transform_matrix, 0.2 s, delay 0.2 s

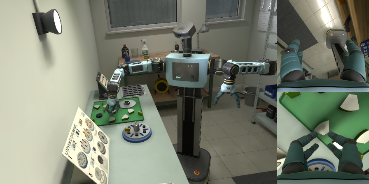R 454 -460 95, -7 -19 -98, -97 23 2, 25, tips 19 -21 131, 19 20 131, -19 20 131, -19 -20 131. L 330 300 208, 0 0 -100, 0 -100 0, 112, tips 19 66 131, 19 -66 131, -19 -66 131, -19 66 131. Base. Camera 1500 289 783, -82 -41 -40, -41 91 -8
right matrix: -0.217 -0.974 -0.067 0.454 -0.956 0.226 -0.189 -0.460 0.199 0.023 -0.980 0.095; gripper: 0.025; thumb: 0.019 -0.021 0.131; index: 0.019 0.020 0.131; middle: -0.019 0.020 0.131; ring: -0.019 -0.020 0.131
left matrix: 1.000 0.000 -0.002 0.330 0.000 -1.000 0.000 0.300 -0.002 0.000 -1.000 0.208; gripper: 0.112; thumb: 0.019 0.066 0.131; index: 0.019 -0.066 0.131; middle: -0.019 -0.066 0.131; ring: -0.019 0.066 0.131
base: 0.000 0.000 0.000

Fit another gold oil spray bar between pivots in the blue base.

right matrix: -0.515 -0.849 -0.119 0.405 -0.833 0.529 -0.162 -0.524 0.200 0.015 -0.980 0.095
